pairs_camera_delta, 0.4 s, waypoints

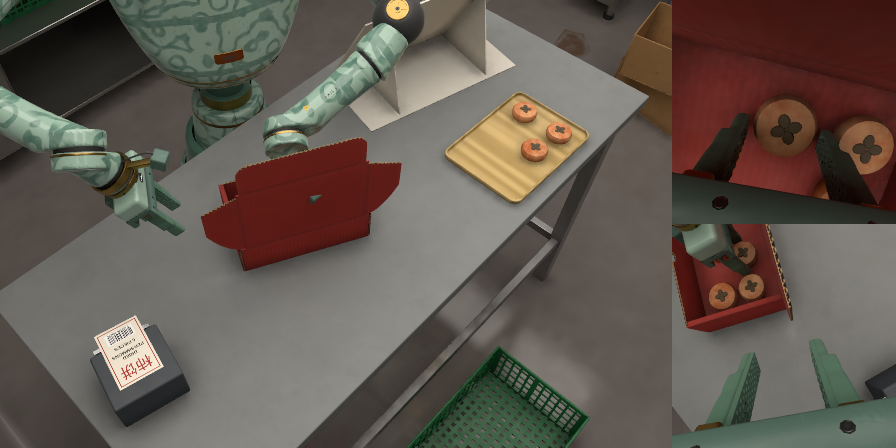R -271 -14 1133, 47 43 77, 26 77 -59, 45. L -77 -2 1343, 6 73 68, -94 27 -20, 60. Base. Camera 1113, 0 -59 -81

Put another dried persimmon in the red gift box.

R: position x=+0 y=+0 z=+0 | L: position x=+6 y=-47 z=-61 | base forward=+0 left=+0 turn_left=+0.0
